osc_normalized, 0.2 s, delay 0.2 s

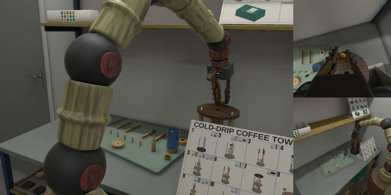R 648 -374 1116, 39 -20 -90, -47 -88 -1, 26. Base. Camera -361 -225 1397, 94 17 -28, 19 -98 2

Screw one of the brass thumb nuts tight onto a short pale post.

[0.014, -0.015, 0.008, 0.000, 0.000, 0.000, 1.00, 0.000, 0.000, 0.000]
